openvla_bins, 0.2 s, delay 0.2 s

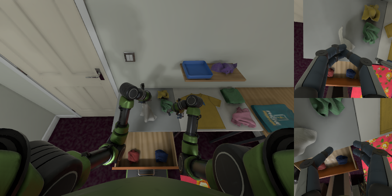R 215 137 774, 1 57 82, 97 18 -14, 50, tips 0 -34 145, 12 33 146, -12 33 147. L -17 20 702, 1 25 97, 100 -2 0, 0, tips 0 2 143, 12 0 145, -12 -1 145. Base. Head 0 55. Camera 1668, 0 -57 -82

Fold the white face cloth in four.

122 126 129 128 127 126 101 128 128 128 128 128 128 128 128 128 120 122 119 132 127 125 0 128 128 128 128 128 128 128 128 128 128 128 128 128 128
